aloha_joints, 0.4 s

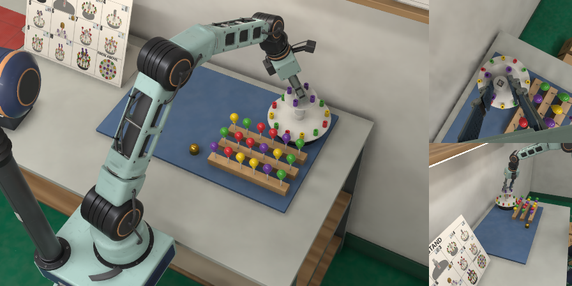R joints 9 34 -4 82 -13 47 40, 649 -182 175, 25 -25 -93, -70 -71 0, 37. Torso joints 305. Base. Camera -441 -613 1421, 51 35 -78, 50 -87 -6
[0.157, 0.595, -0.064, 1.430, -0.223, 0.822, 0.705, 0.27, 0.305, 0.000, 0.000, 0.000]

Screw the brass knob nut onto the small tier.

[0.161, 0.580, -0.059, 1.410, -0.218, 0.855, 0.690, 0.32, 0.305, 0.000, 0.000, 0.000]
